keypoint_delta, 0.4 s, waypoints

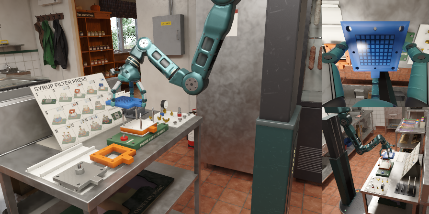R -146 264 1043, -7 100 2, 86 5 50, 130, tips 0 -76 153, 65 37 153, -61 35 153. Base. Camera 435, -1 27 96, 100 4 0

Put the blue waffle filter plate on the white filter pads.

R542522514527508508506493486t500533501i459473498m537480498
